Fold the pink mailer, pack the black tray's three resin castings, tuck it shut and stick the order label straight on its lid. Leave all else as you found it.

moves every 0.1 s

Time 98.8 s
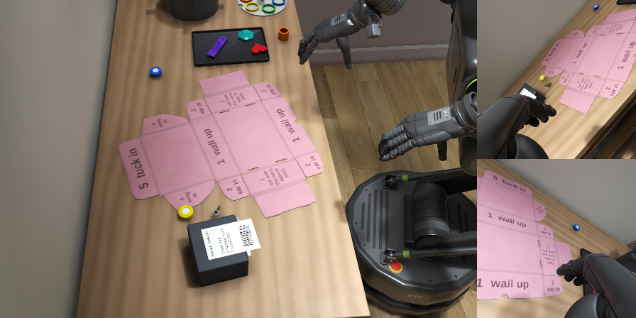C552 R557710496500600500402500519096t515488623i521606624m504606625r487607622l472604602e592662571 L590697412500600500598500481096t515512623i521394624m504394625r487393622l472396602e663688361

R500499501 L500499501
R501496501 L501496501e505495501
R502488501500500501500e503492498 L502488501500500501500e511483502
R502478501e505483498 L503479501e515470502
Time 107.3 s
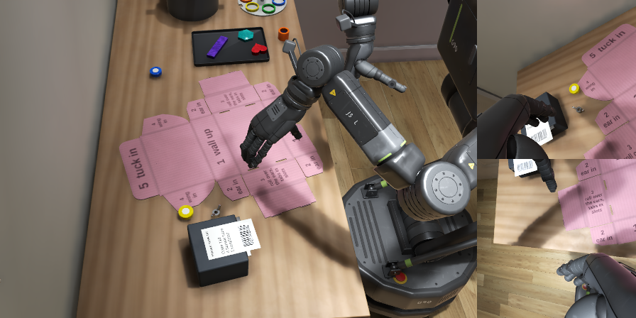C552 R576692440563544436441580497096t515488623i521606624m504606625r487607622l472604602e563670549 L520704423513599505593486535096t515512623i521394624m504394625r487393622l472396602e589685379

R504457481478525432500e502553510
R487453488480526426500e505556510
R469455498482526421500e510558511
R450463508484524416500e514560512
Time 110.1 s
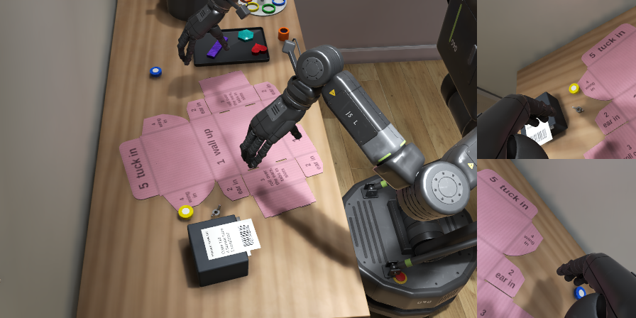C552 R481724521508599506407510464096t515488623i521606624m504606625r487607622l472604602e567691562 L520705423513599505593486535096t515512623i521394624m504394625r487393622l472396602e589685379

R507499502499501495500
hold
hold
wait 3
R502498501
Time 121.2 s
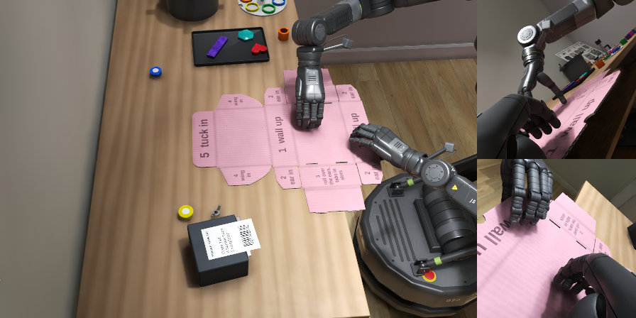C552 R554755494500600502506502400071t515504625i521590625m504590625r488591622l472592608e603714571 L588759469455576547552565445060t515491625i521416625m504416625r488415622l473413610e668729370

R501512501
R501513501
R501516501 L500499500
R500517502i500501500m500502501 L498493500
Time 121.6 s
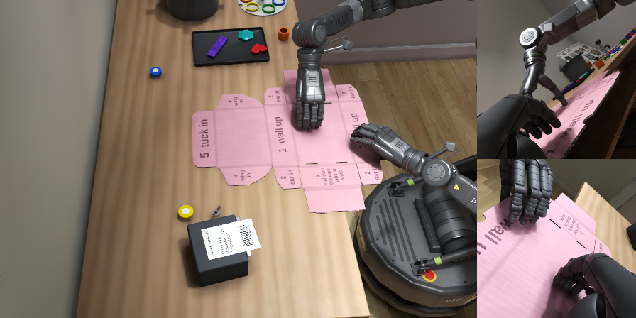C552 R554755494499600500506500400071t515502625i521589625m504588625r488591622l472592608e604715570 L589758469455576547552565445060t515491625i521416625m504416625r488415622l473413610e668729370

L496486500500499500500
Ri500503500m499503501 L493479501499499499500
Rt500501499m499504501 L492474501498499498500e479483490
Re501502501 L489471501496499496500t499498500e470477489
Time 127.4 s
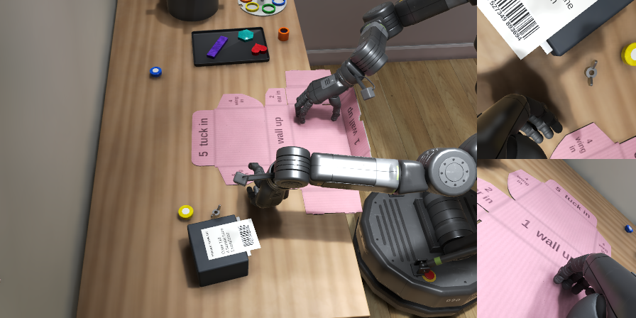C552 R557755489500600500400500495072t515503625i521590625m504591626r488591622l472592608e610728562 L510744430469547583497413549041t515482624i521426625m504425625r488424622l473422610e605700402

R503507499500502504500 L497505503t500492499i500504499m500502499r500506500l500506499
R504504500500501508500 L497505503500501501500t500501500i500502500m500502500r500502500l500500499
R505504501500500511500e507505509 Lt500498500i500503500m500503500r500503500l500504500
R505504501500500513500e508505511 Lt500495499m500502500
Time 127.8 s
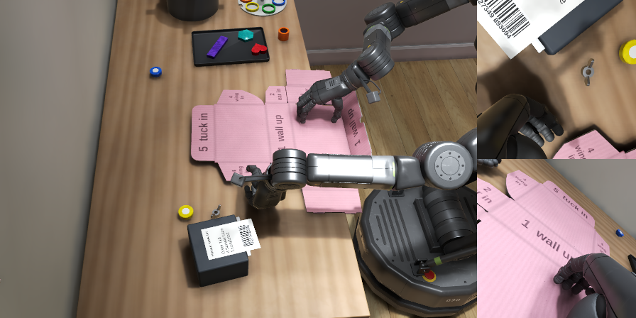C552 R558754489489599500401489496072t514503624i521590625m504590625r488591622l472592608e612729563 L509745430469547583499413549036t515479624i521429625m504428625r488428622l472425609e603699405

R505504501500500513500 L501499501t502479495i500510498m500505499
R505504501499500512500m501500500 L501499503t500501500i500499500m500501500l500501500
Rt502500500 L500500511t500493499i500505499m500504499
R502505501500500503500 L499499520t499510503i500496502m500499501
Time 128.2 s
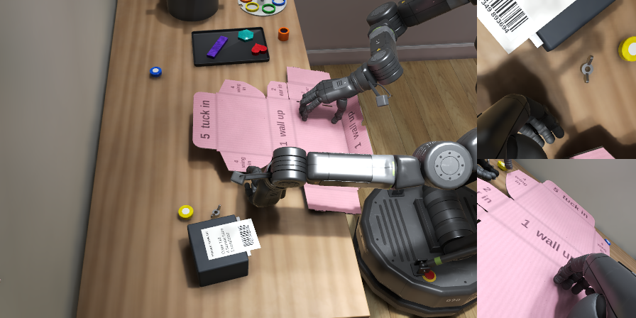C552 R558754489476597499403476497072t514503624i521590625m504591625r488591622l472592608e614731566 L509746433469547583499413549023t515470623i521433624m504431624r488429622l472427609e603699405

L499499526i500498501
L499499527
L500499525
L500498520
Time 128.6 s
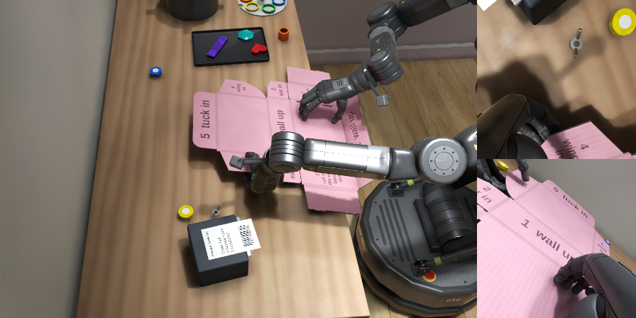C552 R558754489476597499403476497072t515503624i521590625m504590625r488591622l472592608e614731566 L508746443469547583499413549031t515477625i521430626m504430626r488429622l472427609e602700409

L500498511
hold
L501499501
Rt502500501m500500501
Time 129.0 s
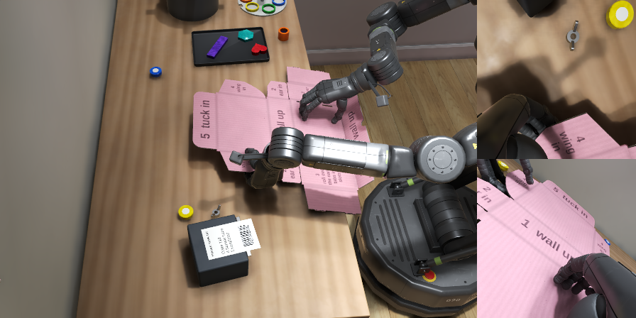C552 R558754489476597499403476497072t515503624i521590625m504590625r488591622l472592608e614731565 L508746445469547583499413549032t515477625i521430626m504430626r488429622l472427609e602701410

hold
R501505500501500498500 L501497500499502502500e501498494
R499506500501500493500 L503495501498505506500
R498507500501500489500t503500500 L505492501497508511500
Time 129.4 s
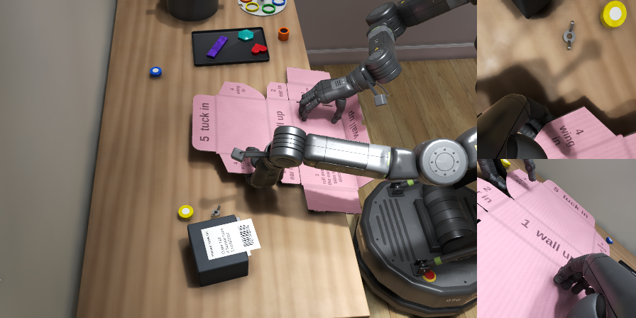C552 R558754489481598499402481497072t514503625i521590625m504590625r488591622l472592608e613731565 L509745445470547583505414550032t515477625i521430626m504430626r488429622l472427609e603701408

R498508500500500488500t501501500i500498500m500499500 L507491501497511515500
R499510501500500488500t501506500i500496500m500498500 L507489501496513518500
R500512501501500488500t501509500i500495500 L507488501496513519500
R501513501501499490500t501507500i500497500 L509486501496513519500
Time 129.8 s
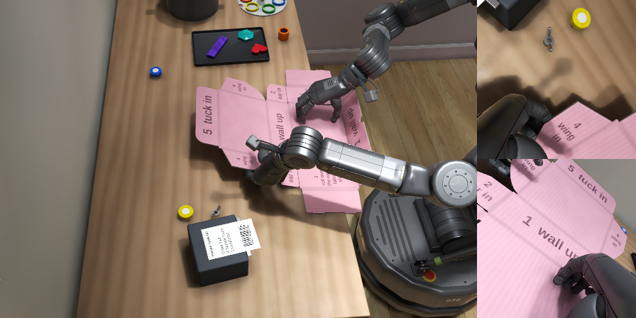C552 R557755489496600500400496497071t514503624i521588625m504590624r488591622l472592608e611729562 L512741445474545585533421552033t515477625i521429626m504429626r488428622l472427609e609706399

R502514502t501506500i500499500 L512483501496513518500
R503514502t501504501m500499501 L514480501496514518500m500501499
R504514502501500497500i500500501 L515480501497515518500i500502499
Rt501503500 L513482500499516516500m500502499r500502499
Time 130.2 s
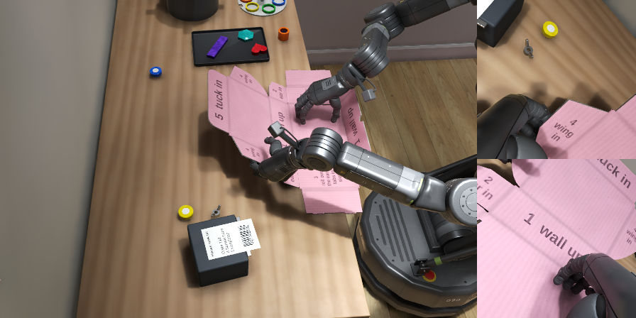C552 R557755489498600499400498496071t514504625i521589625m503591624r488591622l472592608e610729562 L517734445480543588560434546033t515477625i521428625m504428625r488428622l472427609e615710390

Rt501502500 L511484500501518512500
Rt501503500 L509486500502520509500i500503500
L508486499503521509500
L508487499503521509500r500502500
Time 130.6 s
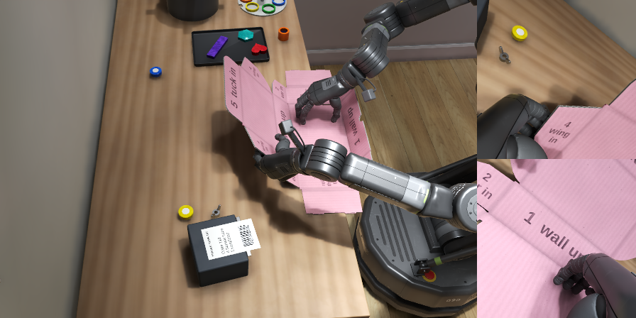C552 R557755489498600499400498496071t514504624i520589626m503591625r488591622l472592608e610729562 L522729445498539592577442526033t515477625i521429625m504429625r487429621l472427609e618711387

Rt501502501 L508487499503522508500
Rt501501500i501500500 L510486500502519510500m500502500
L514484501501515513500m500502499
R503514502501500498500t501503500 L519483502500510517500i501503499
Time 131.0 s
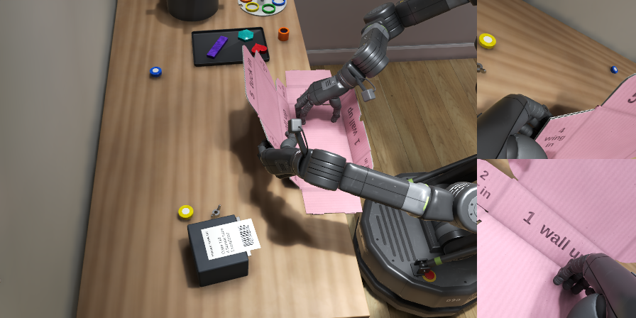C552 R557755489498600499400498496071t514503624i521589626m503591625r488591622l472592608e610729562 L527724445514538592589454506032t515477625i521430625m504430625r487430621l472427609e618711388

L523482502499505520500r500499500e525510478
Rt501502501 L524483503499501519500e528510476
L520486503500500516500m500501500
L508492502500500507500
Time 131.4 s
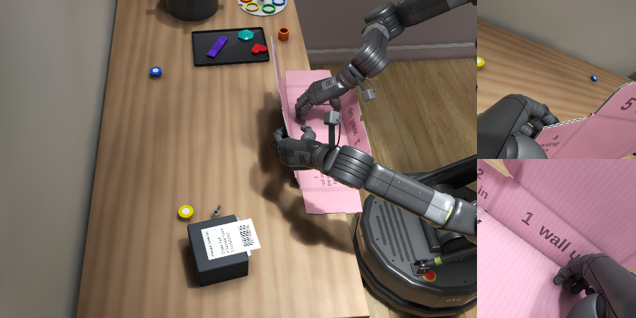C552 R557755489498600499400498496071t514504625i521589626m503591625r488591622l472592608e610729562 L535718446506541591597476504031t515477625i522431625m504430625r487429621l472427609e627714380

Rt501501500i500501500 L492499501501500496500i500501500
Rt501502500 L477504499501500485500i499501500
Rt501503500i500499500 L467509498501500478500
L464511498500498475500m501501501
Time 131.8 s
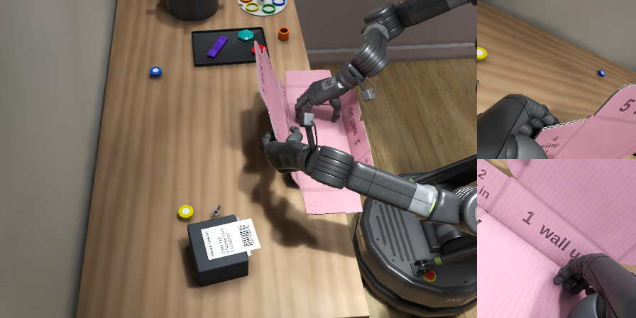C552 R557755489499600499400499496071t514504624i521589625m503591625r488591622l472592608e610729562 L526720445514538591590457503031t515477625i521430625m504430625r487429622l472427609e619711385

Rt501502500i501500500 L467513499500493476500
L474514499499487480500i500501500
L480516499498481484500i500500501
Rt501502501i500501500 L483517499497477486500m500500499
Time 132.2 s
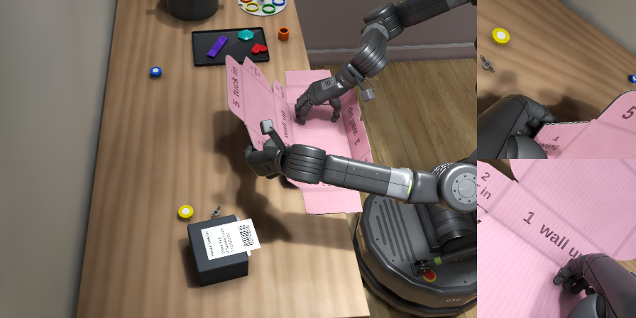C552 R557755489499600499400499496071t514503624i521589625m504590625r488591622l472592608e610729562 L516726444507535593574436519031t515477625i521430626m505430626r487429622l472427609e609703395

L485518500496476486500i500499500
L485518501496476486500m499500499
Rt501501500 L484517501497476486500
Rm501500501 L485516501497478488500m499499500
